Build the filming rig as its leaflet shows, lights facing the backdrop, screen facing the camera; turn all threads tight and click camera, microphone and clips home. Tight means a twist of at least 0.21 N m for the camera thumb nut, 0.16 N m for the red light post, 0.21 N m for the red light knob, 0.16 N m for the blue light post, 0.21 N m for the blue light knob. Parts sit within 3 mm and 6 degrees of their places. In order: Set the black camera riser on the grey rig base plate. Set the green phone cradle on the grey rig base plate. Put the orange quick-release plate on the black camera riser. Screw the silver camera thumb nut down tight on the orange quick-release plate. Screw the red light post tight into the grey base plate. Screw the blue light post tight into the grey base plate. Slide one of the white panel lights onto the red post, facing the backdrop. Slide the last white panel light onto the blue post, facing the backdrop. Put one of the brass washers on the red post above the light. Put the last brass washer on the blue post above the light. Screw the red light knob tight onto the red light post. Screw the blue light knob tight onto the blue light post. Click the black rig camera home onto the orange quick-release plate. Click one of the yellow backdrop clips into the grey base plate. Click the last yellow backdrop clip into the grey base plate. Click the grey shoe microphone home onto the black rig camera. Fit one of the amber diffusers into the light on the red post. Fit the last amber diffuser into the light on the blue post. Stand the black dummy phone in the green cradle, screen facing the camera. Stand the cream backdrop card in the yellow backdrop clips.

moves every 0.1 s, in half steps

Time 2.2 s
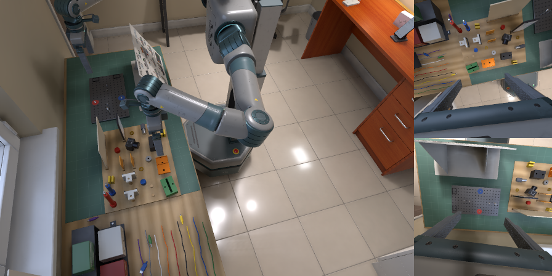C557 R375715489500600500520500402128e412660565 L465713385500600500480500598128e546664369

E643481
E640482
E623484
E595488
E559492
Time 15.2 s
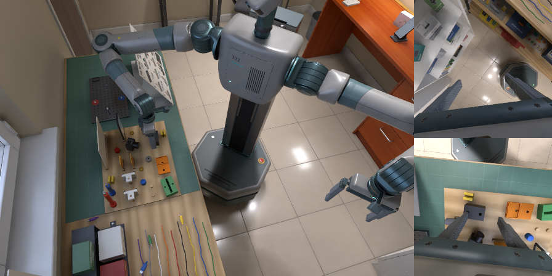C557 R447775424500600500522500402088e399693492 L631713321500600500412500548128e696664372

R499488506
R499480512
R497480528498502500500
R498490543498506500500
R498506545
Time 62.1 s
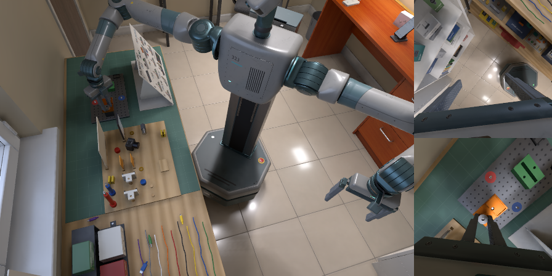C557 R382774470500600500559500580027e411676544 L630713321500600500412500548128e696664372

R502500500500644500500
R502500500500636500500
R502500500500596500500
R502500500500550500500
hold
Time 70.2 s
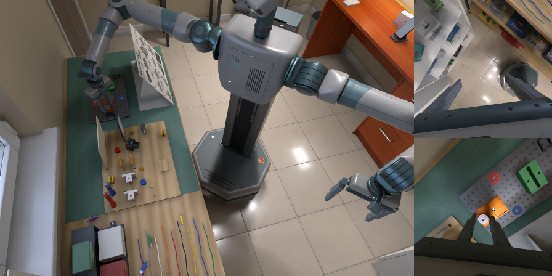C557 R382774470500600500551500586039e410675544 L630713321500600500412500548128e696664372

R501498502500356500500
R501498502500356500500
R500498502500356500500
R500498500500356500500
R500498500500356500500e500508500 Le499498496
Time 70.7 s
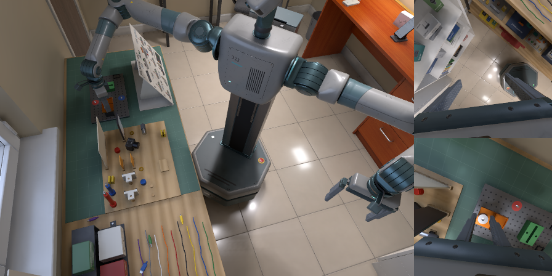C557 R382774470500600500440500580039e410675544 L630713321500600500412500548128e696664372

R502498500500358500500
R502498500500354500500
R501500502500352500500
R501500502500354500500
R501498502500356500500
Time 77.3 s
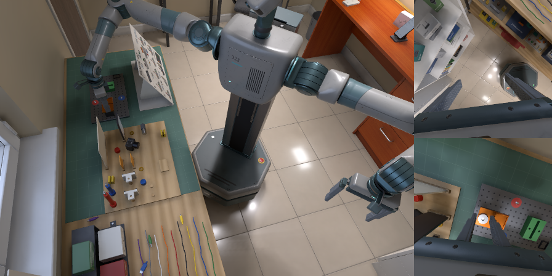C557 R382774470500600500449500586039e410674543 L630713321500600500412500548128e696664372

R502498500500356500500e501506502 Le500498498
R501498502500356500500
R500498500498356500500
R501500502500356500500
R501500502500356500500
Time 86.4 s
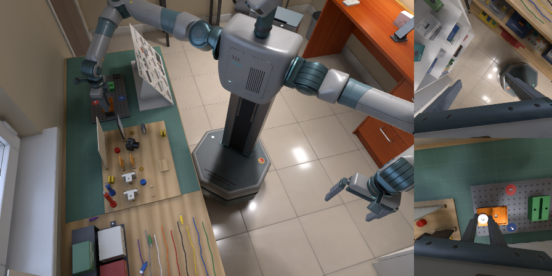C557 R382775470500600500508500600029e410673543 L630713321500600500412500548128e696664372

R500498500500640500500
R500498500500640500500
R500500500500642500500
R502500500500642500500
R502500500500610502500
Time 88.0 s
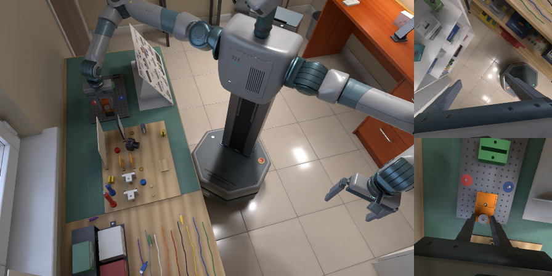C557 R382774470500600500596500528042e410673543 L630713321500600500412500548128e696664372

R505438495500498502500e505492514
R511412486500494500500
R526400461500484500500
R543400432500474500500
R558416405500462500500
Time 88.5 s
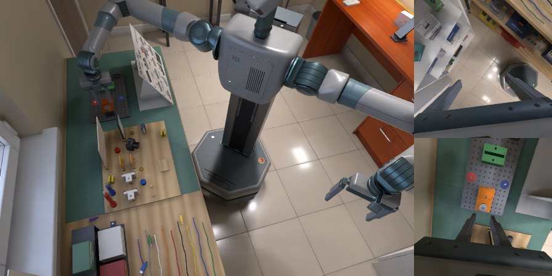C557 R384759466499600500594500533042e410672544 L630713321500600500412500548128e696664372

R566432388500456500500
R568452376500452498500
R570464371500450498500e459560377
R566476368500450500500e464560364
R563482365500448500500
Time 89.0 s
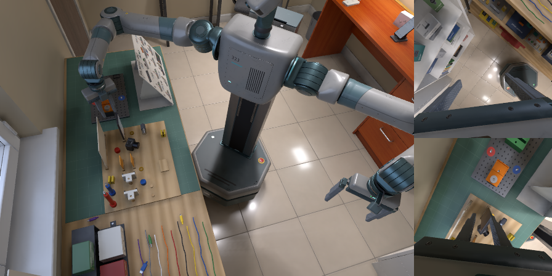C557 R399747438500600500576500565042e402684523 L630713321500600500412500548128e696664372

R557488362500448500500
R552490358500448500500
R544492356500448500500
R538494355498448500500
R531494353498448500500
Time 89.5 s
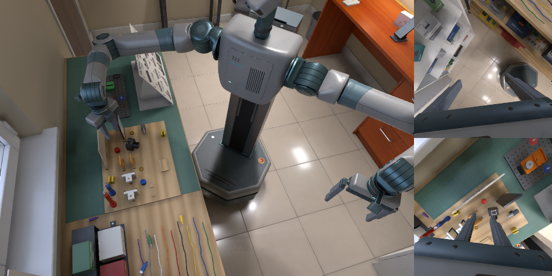C557 R409745407500600501545499589042e399694489 L630713321500600500412500548128e696664372

R525494352498448500500e521494351
R519494352498448501500e527478352
R511494350498448501500e535472354
R505494351498448501500
R500494352498450501500
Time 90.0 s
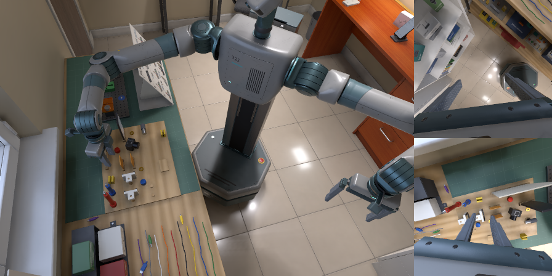C557 R412744375501600501508499600042e405692458 L631713321500600500412500548128e696664372

R497494357498452501500
R495498365498454501500
R493504389498462501500
R492512420498472501500
R492514455
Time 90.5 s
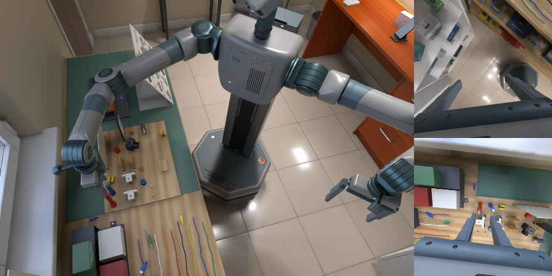C557 R412744348501600502476499597042e418687431 L631713321500600500412500548128e696664372

hold
R495502497498498501500
hold
hold
hold
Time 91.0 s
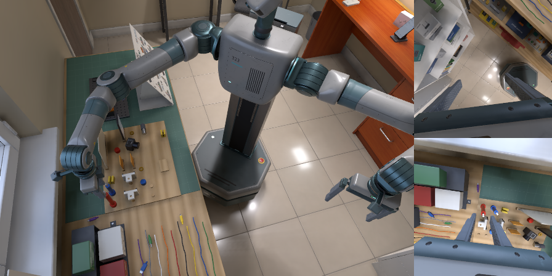C557 R411746345500600501473499596042e420687429 L631713321500600500412500548128e696664372

hold
hold
R499500506
hold
hold
hold
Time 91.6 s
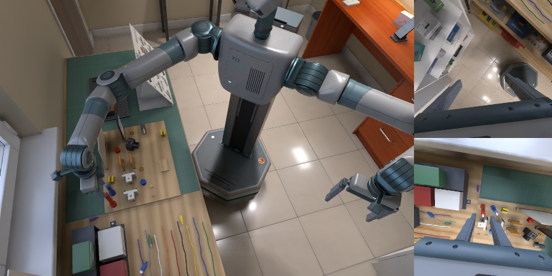C557 R411746345500600500473500596042e420688429 L631713321500600500412500548128e696664372

R499512504500500500496
R501530504
R501554504
R501572504498500500500
R499582504
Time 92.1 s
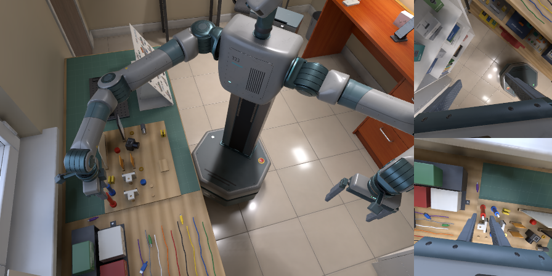C557 R411754345500600501473499596038e420691430 L631713321500600500412500548128e696664372

R499586504
R500586502
R500584502
R500572502
R499554504
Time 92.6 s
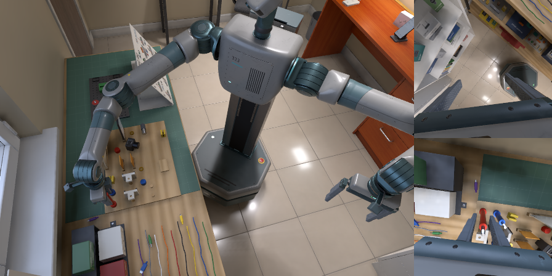C557 R411772345500600500473500596038e422700430 L631713321500600500412500548128e696664372

R499530504
R500514502
R500502502
hold
hold
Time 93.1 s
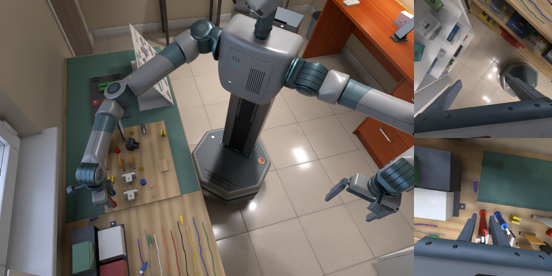C557 R411776345500600500473500596038e423703430 L631713321500600500412500548128e696664372

R499498504500500500462
hold
hold
hold
R501494502
R501480502
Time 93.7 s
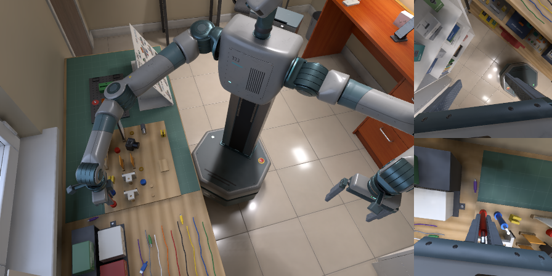C557 R411776345500600500473500596017e423702430 L631713321500600500412500548128e696664372

R500458502
R500424502
R499396504
R496372509500496500500
R489360520500488500500
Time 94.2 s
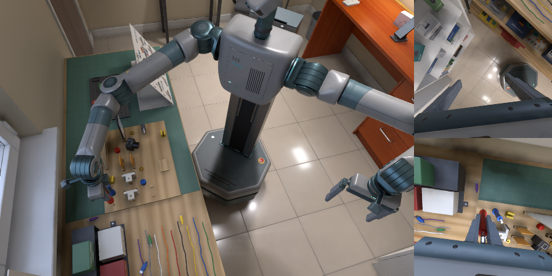C557 R411760345500600500473500596017e420695431 L631713321500600500412500548128e696664372

R470370546500470500500
R449392574500450500500
R430426603500432498500
R423454615500422498500
R420476623502416499500
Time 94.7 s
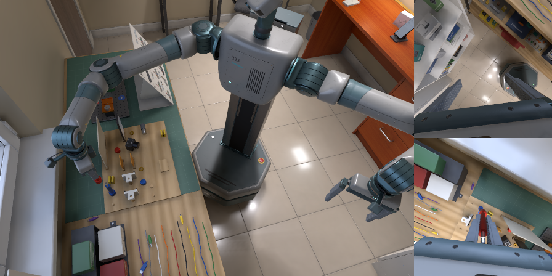C557 R400739361500600499440500580017e410685445 L631713321500600500412500548128e696664372

R421492623502414499500
R423502626502414500500
R427510627500414500500
R431514627500416500500
R433516628500416498500
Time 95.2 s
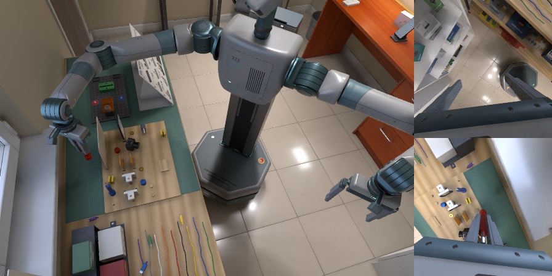C557 R384740387500600500404500528017e400684471 L631713321500600500412500548128e696664372

R437518629502414499500
R440518630500414500500
R446518631500414500500
R450518634500414500500
R453516637502414500500
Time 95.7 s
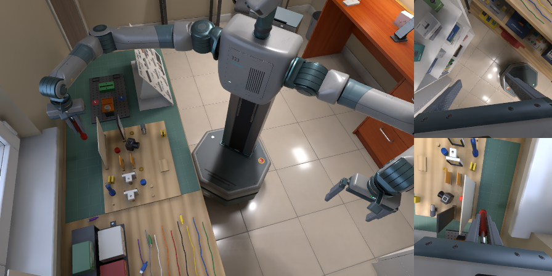C557 R372744415500600500406500466017e398684496 L630713321500600500412500548128e696664372

R457518638502414500500
R461518637500414498500
R465518638500416498500
R469518641500416500500
R473518641500414500500
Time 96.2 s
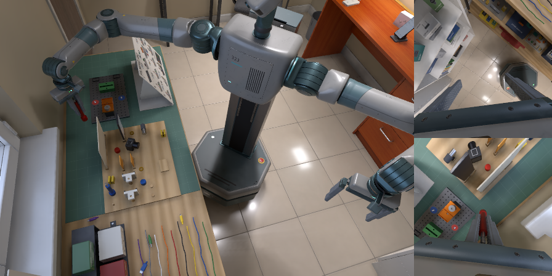C557 R364748442500600500439500421017e401681521 L630713321500600500412500548128e696664372

R476518644500414500500
R478520645502414500500
R480526645502414500500
R481534641502416500500
R484550628500424500500
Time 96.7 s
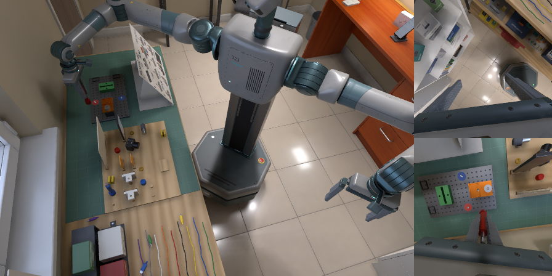C557 R359754475500600500504500400017e410675543 L630713321500600500412500548128e696664372

R488562610500436500500
R492566576500454500500
R495558546500474500500
R500536518500488500500
R503516507
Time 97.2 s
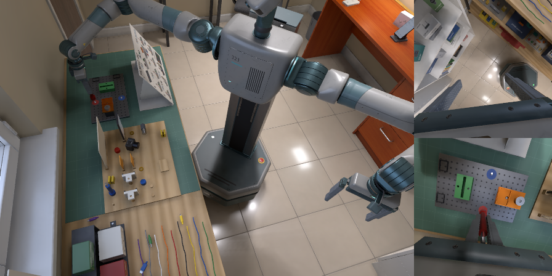C557 R357767491500600500535500406017e413672549 L630713321500600500412500548128e696664372

hold
hold
hold
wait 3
R502496499
hold
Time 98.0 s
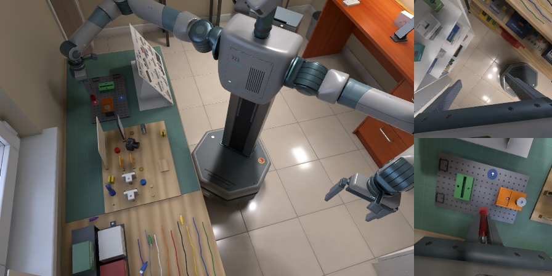C557 R357768491500600500536500407017e413672549 L630713321500600500412500548128e696664372

hold
hold
R504508501500500502500
R504518501
R504524501
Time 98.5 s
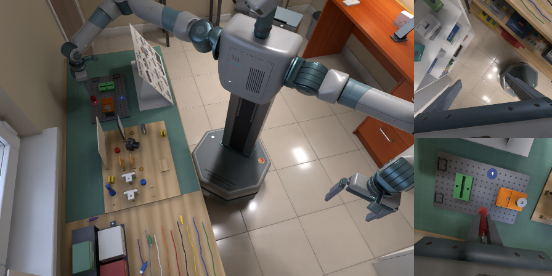C557 R358770491499600500536500407017e413672548 L630713321500600500412500548128e696664372

R502520500
R501518502
R501516502
R502512500
hold
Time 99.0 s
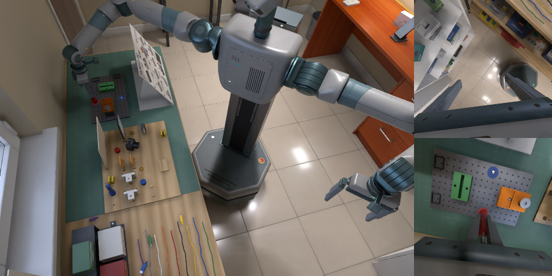C557 R358773491500600500536500407017e412673547 L630713321500600500412500548128e696664372

R504502501
hold
hold
R504502501500546500500
R504502499500594500500
R504502499500630500500
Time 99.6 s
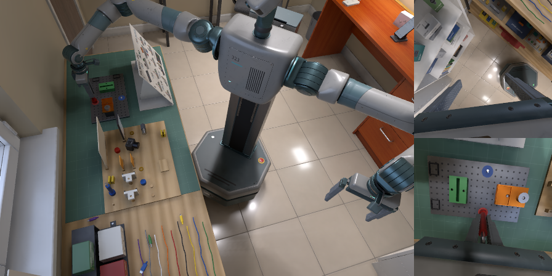C557 R358773491500600500524500403017e412673547 L630713321500600500412500548128e696664372

R502502499500640500500e498506500
R502502499500642500500
R502502499500644500500
R502502499500644500500
R502502499500644500500
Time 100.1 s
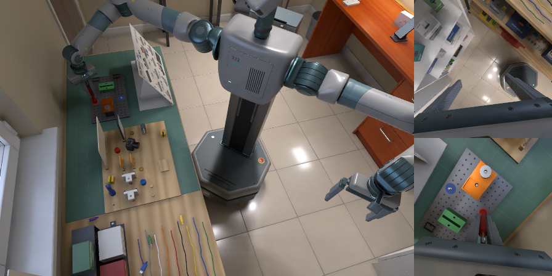C557 R358773491500600500422500437017e412673547 L630713321500600500412500548128e696664372

R502502499500644500500
R502502499500644500500
R502502500500644500500
R502502500500644500500
R500502500500644500500
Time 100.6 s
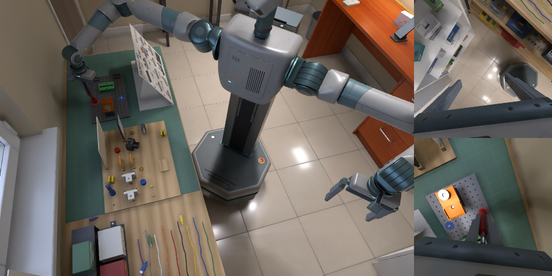C557 R357773491500600500404500527017e412673547 L630713321500600500412500548128e696664372

R500502500500644500500e499508498 Le499498498
R502502500500644500500
R502502500500644500500
R502502500500644500500
R502502500500644500500
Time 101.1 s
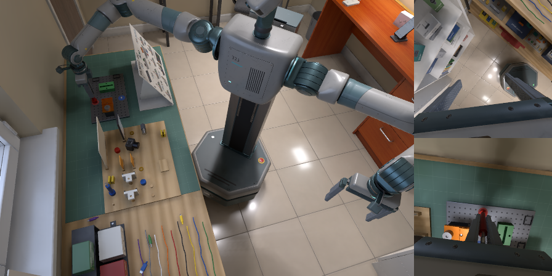C557 R357773491500600500486500599017e412673547 L630713321500600500412500548128e696664372

R502500500500644500500
R501500502500644500500
R501500502500644500500
R504500501500646500500
R504500501500646500500e499504504
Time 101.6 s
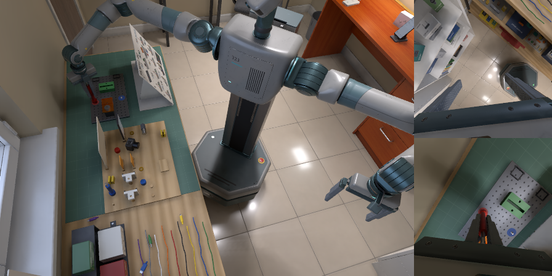C557 R357773491500600500580500561017e412673547 L630713321500600500412500548128e696664372

R504500501500644500500
R504500501500642500500
R504500501500636500500
R504500501500596500500
R504500501500552500500
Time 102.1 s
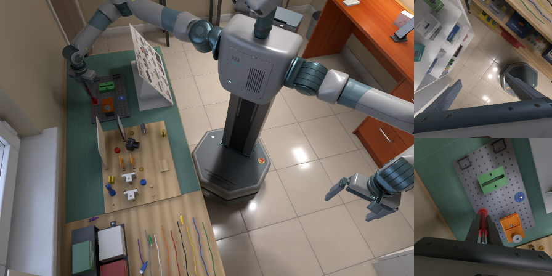C557 R358774491500600500596500472017e412673547 L630713321500600500412500548128e696664372

hold
hold
hold
hold
R502500500500452500510
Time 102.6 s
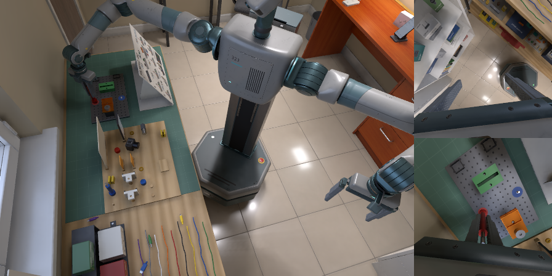C557 R358774491500600500591500459017e412673547 L630713321500600500412500548128e696664372

R502500500500404500500
R502500500500368500500
R502496500500358500500
R502496500500358500500
R502496500500358500500
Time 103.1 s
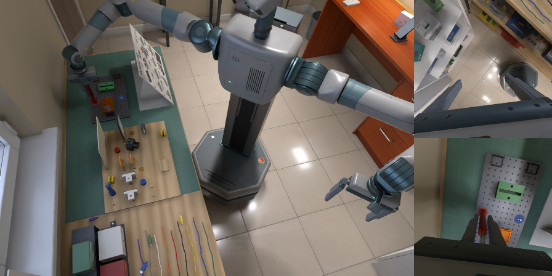C557 R358774491500600500591500542027e412673547 L630713321500600500412500548128e696664372

R500498500500356500500e498506501
R500498500500356500500
R500498500498356500500
R501498502500356500500
R501498502500356500500
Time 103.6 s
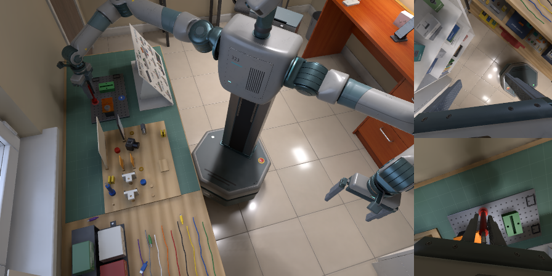C557 R358774490501600500508500600027e412673547 L630713321500600500412500548128e696664372

R501498502500356500500
R502498500498358500500
R502498500498358500500
R502498500498358500500
R501498502500356500500e501506502 Le499498498
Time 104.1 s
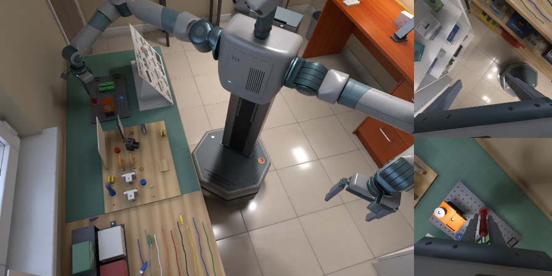C557 R358774490501600500417500556027e412673547 L630713321500600500412500548128e696664372

R501498502500356500500
R502498500500356500500
R502498500500356500500
R502498500500356500500
R500498500500356500500
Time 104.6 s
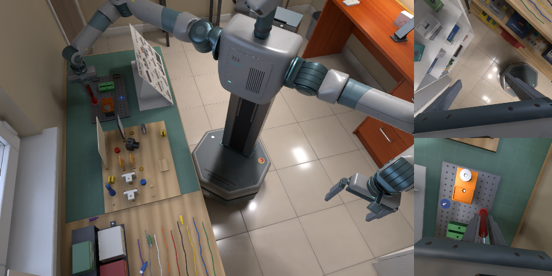C557 R358774491500600501411500454027e412673547 L630713321500600500412500548128e696664372

R500498502498358500500
R500498502498358500500
R501498502500356500500
R501498502500356500500
R502498500500356500500
